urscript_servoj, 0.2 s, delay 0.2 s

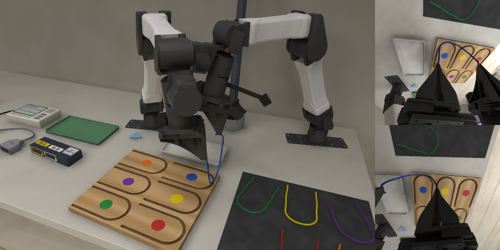R joints 26 25 71 78 84 115, 416 -60 141, 4 14 -99, 100 3 4, 2. L joints 58 26 66 75 91 -47, 303 -31 147, 13 -19 -97, 96 -24 17, 2. Camera 945 -10 522, -86 -15 -49, -17 99 0
servoj([0.4563, 0.4447, 1.2328, 1.3650, 1.4595, 2.0032]) # right
rq_move(249) # right
servoj([1.0196, 0.4561, 1.1566, 1.3032, 1.5802, -0.8137]) # left
rq_move(250) # left

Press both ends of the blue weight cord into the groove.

servoj([0.4294, 0.4704, 1.2950, 1.3131, 1.4241, 2.0045]) # right
rq_move(255) # right
servoj([1.0094, 0.5019, 1.1949, 1.2622, 1.5589, -0.8174]) # left
rq_move(255) # left
